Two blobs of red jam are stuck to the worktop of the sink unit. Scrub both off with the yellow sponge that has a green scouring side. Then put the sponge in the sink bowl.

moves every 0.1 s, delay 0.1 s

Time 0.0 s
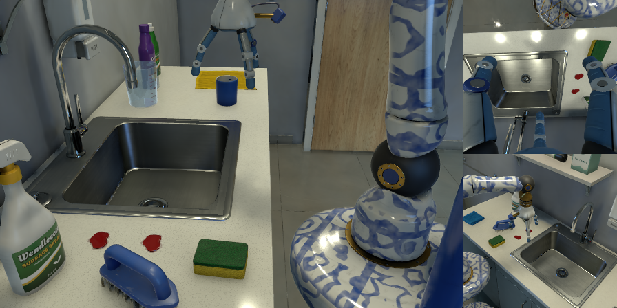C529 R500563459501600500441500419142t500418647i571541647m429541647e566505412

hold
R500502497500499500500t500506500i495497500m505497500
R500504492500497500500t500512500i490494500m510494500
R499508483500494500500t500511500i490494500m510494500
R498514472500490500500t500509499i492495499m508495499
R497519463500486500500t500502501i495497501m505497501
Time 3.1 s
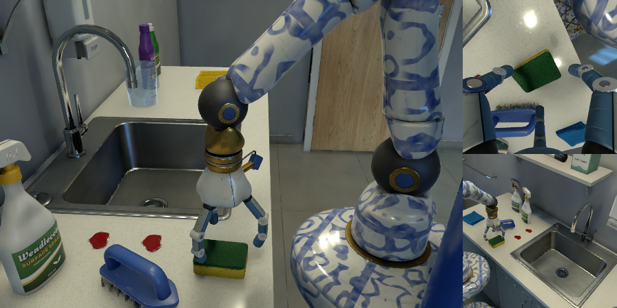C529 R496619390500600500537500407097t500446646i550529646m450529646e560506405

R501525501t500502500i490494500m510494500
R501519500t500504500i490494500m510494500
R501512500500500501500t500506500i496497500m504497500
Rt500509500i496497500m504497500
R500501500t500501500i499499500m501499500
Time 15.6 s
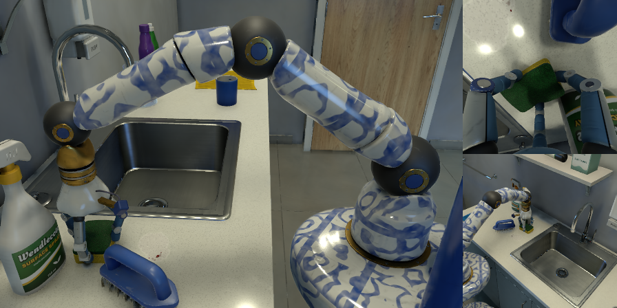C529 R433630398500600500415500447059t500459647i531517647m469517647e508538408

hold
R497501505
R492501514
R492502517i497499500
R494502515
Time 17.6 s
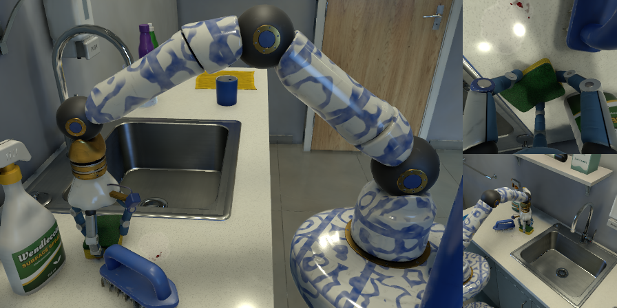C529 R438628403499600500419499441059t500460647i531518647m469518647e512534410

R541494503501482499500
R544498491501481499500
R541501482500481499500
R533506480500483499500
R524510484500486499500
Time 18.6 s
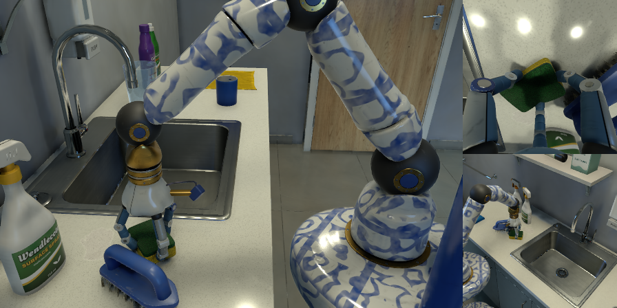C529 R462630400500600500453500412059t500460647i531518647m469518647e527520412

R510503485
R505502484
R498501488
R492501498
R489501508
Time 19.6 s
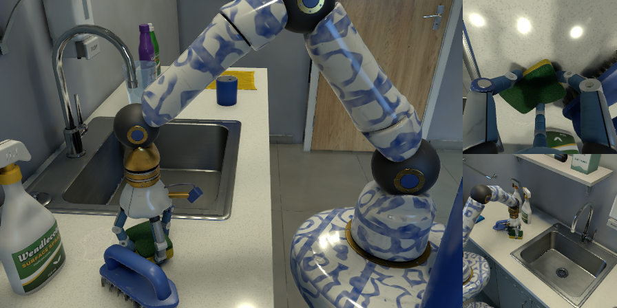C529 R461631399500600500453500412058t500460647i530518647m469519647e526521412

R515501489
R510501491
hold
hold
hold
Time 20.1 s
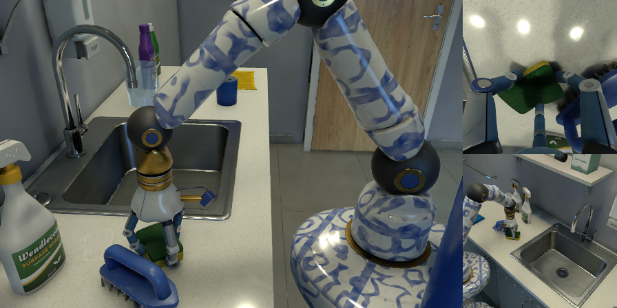C529 R466631396500600500453500412058t500460647i529518647m468518647e530518411

R500495500500501500500
R499487502500503500500
R498476508500505500500
R496469517500507500500
R495474530500508500500
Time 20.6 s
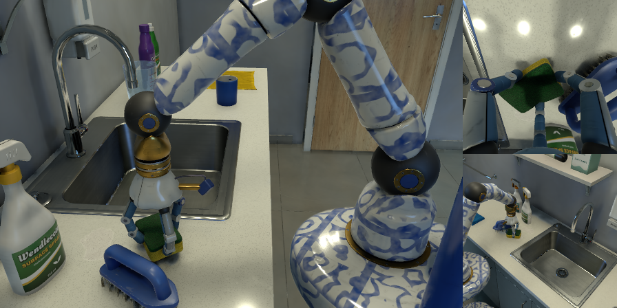C529 R466623399500600500448500415058t500459647i530517647m469518647e533516411

R494484542500508500500
R493492550500509499500
R494496553500510499500
R494498554500510500500
R494498554500509501500
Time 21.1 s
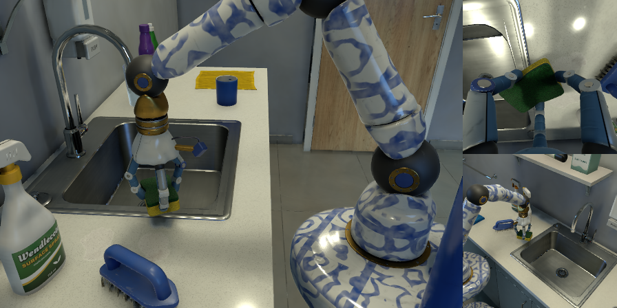C529 R462616424501600500434500425058t500459647i530517647m469518647e535516418

R494497553501509500500
R494497553501510500500
R494498553501510500500
R494499553500509500500
R494506552500509501500
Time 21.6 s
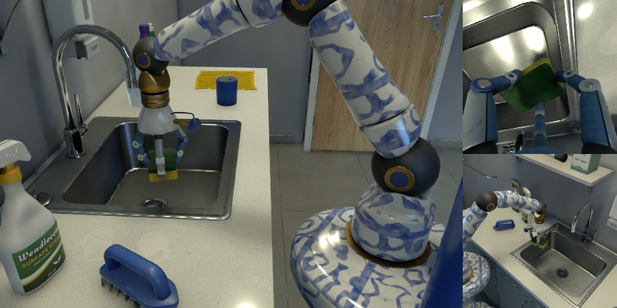C529 R459615453501600500422500438058t500459647i530517647m469518647e531521428

R495516549501510501500
R496529539501510500500
R497541527501509500500
R498549514501507501500
R499553505501505501500
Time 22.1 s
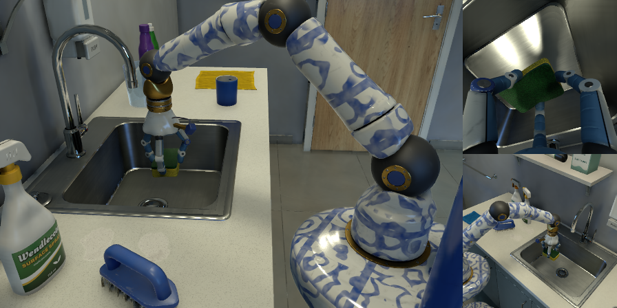C529 R456630474501600499412500452058t500459647i530517647m469518647e523533440

R500554501
R500553499
R500551499
R499547499
R500538500
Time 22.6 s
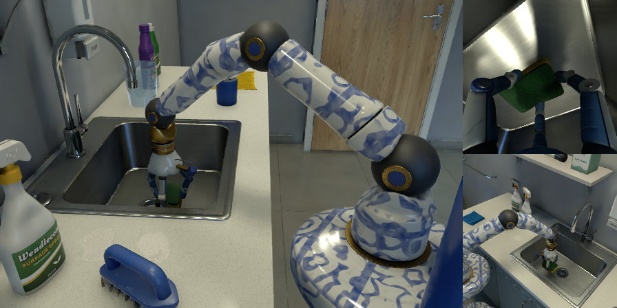C529 R456661474500600500411500455058t500459647i530517647m469518647e514549446

R500528500
R500519500
R500514500
R501507500
hold
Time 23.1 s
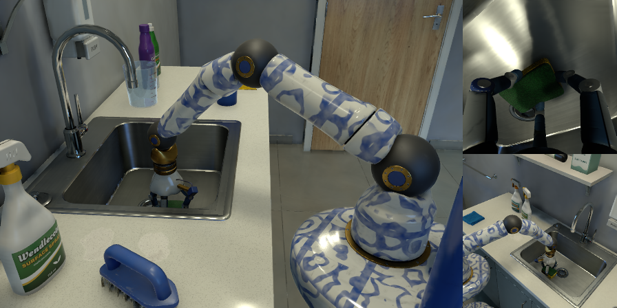C529 R456672474500600500411500455058t500459647i530517647m469518647e511555447

R500500500
hold
hold
Rt500496500i504502500m497502500
Rt500484501i517510501m484509501
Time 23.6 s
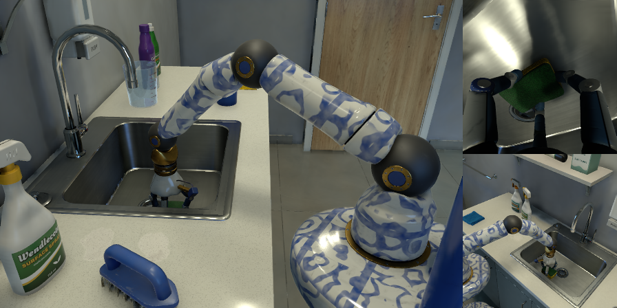C529 R456672474500600500411500455058t500459647i530517647m469518647e511555447

Rt500477500i525514500m476514500
Rt500480499i522513499m478513499
Rm487508498
Rt500496499
hold
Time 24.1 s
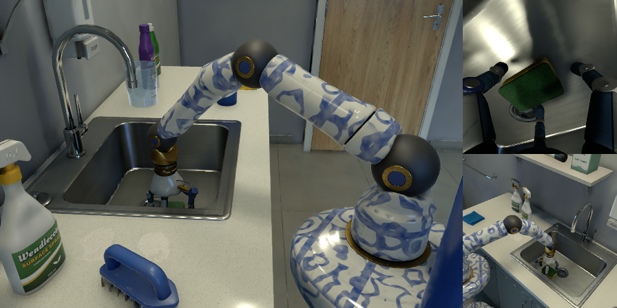C529 R456672474500600500411500455114t500435647i556532647m444533647e511555447

hold
hold
hold
hold
hold
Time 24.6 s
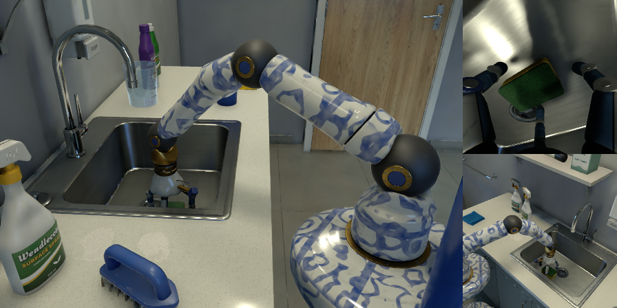C529 R456672474500600500411500455115t500434646i557533647m443533646e511555447

hold
hold
hold
R500499500
R500493500
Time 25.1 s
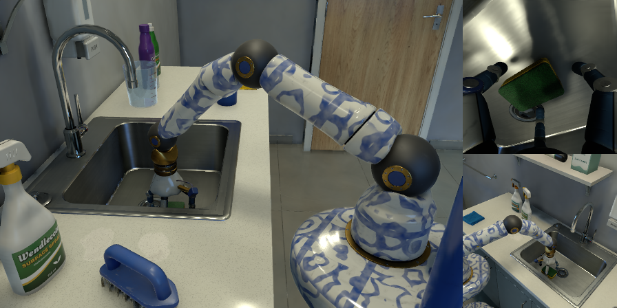C529 R456672474500600500411500455115t500434646i557533647m443533646e511555447

R500484500
R501471499e506481492
R501458499
R500450500
R500447501
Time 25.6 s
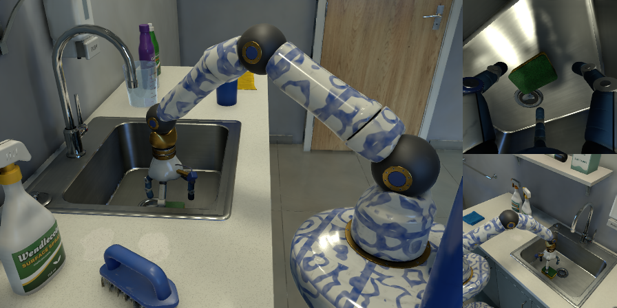C529 R456654474499600500411500455115t500434646i557533647m443533646e516544444

R500446500
R501446499
R503446500
R505447500
R510451499
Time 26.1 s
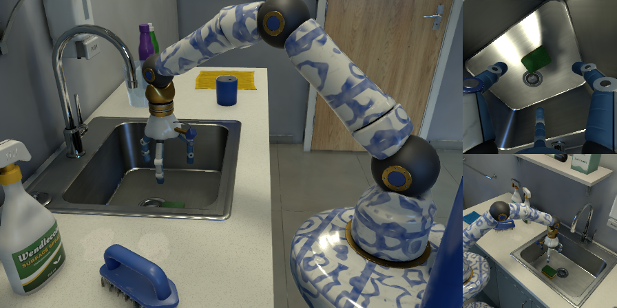C529 R457627474499600500411500455115t500434646i557533647m443533646e523533440

R516458498
R516471499
R511483500
R505493500
hold
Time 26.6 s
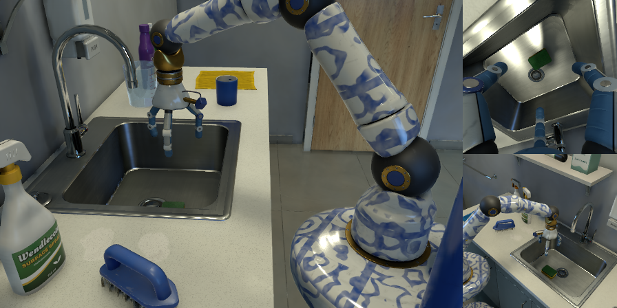C529 R463610474499600500411500455115t500434646i557533647m443533646e532523436

hold
R500500500
hold
hold
hold
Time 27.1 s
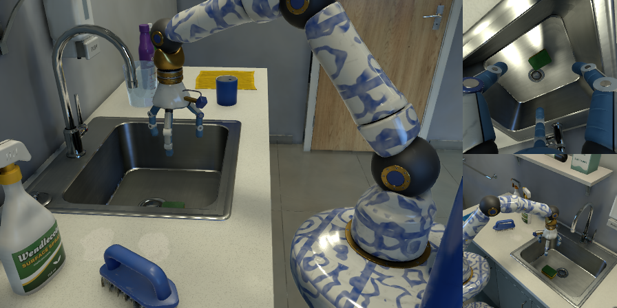C529 R463610474500600500411500455115t500434646i557533647m443533646e532524436

hold
hold
hold
hold
hold
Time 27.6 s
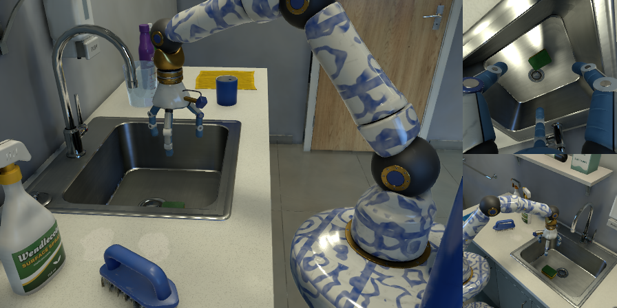C529 R463610474500600500411500455115t500434646i557533647m443533646e532524436

hold
hold
hold
hold
hold
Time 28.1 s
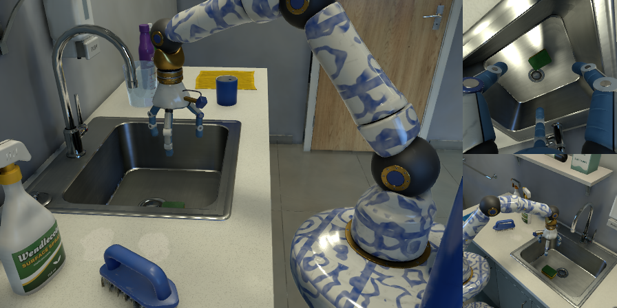C529 R463610474500600500411500455115t500434646i557533647m443533646e532524436

done
